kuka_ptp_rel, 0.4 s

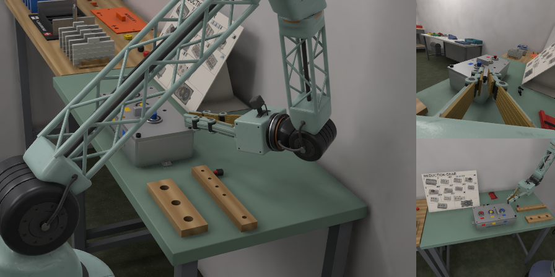R joints 83 45 120 65 85 14, 401 -486 115, 85 49 -19, 50 -87 0, 11. Torso joints 26. Base. Camera -1006 161 869, 80 -39 -46, -41 -91 5

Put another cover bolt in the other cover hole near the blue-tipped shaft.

PTP_REL {A1 0.00, A2 0.13, A3 -0.01, A4 0.01, A5 -0.05, A6 -0.10}
GRIP(26.6)
